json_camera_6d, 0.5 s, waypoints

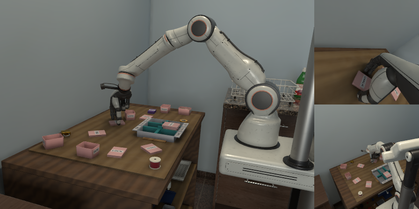R -221 78 1369, -4 97 24, -34 -24 91, 74, tips 21 18 177, 34 114 178, 9 114 178, -14 57 94, -30 55 85. Base. Camera 459, 4 -97 -25
{"arm": {"position": [-0.221, 0.078, 1.369], "rotation": [-0.938, 0.048, -0.343, -0.344, -0.240, 0.908], "gripper": 0.074, "thumb": [0.021, 0.018, 0.177], "index": [0.034, 0.114, 0.178], "middle": [0.009, 0.114, 0.178], "ring": [-0.014, 0.057, 0.094], "little": [-0.030, 0.055, 0.085]}, "base": [0.000, 0.000, 0.000]}

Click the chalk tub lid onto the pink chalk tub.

{"arm": {"position": [-0.221, 0.088, 1.372], "rotation": [-0.938, 0.047, -0.343, -0.344, -0.243, 0.907], "gripper": 0.065, "thumb": [0.021, 0.023, 0.177], "index": [0.034, 0.109, 0.178], "middle": [0.009, 0.109, 0.178], "ring": [-0.014, 0.058, 0.093], "little": [-0.030, 0.056, 0.084]}, "base": [0.000, 0.000, 0.000]}
